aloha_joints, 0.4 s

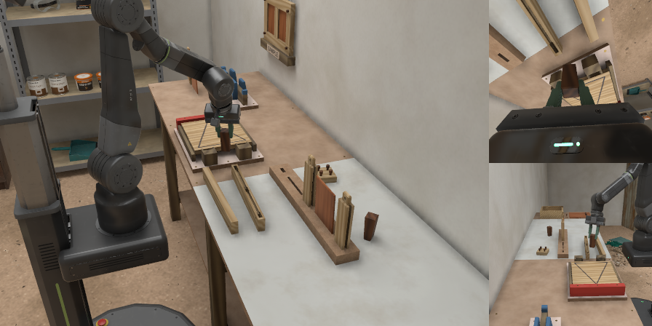R joints -25 17 105 20 43 -52, 436 167 162, 16 33 -93, -90 43 0, 29. Torso joints 463. Base. Camera 41 -1206 864, 28 82 -50, 95 -32 -1
[-0.442, 0.294, 1.825, 0.344, 0.752, -0.906, 0.26, 0.463, 0.000, 0.000, 0.000]

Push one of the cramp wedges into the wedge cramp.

[-0.589, 0.340, 1.763, 0.429, 0.843, -1.193, 0.17, 0.463, 0.000, 0.000, 0.000]
